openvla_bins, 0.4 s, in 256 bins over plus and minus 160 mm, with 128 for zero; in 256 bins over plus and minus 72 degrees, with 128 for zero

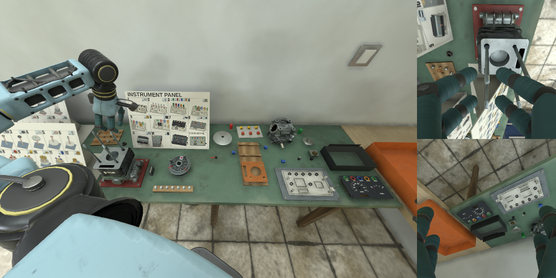R 482 169 281, 17 40 90, -85 -39 34, 112, tips 19 -66 131, 19 66 131, -19 66 131, -19 -66 131. L -350 -49 563, -29 63 72, -2 75 -66, 20, tips 19 18 131, 19 -18 131, -19 -19 131, -19 18 131. Base. Head 31 49. Camera 1461, 0 -66 -75

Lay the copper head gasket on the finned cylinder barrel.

128 128 128 128 128 128 255 128 128 128 128 128 128 128 128 128 128 128 128 151 133 131 126 133 132 202 128 160 128 128 96 128 128 96 128 128 159 128 128 128 128 128 128
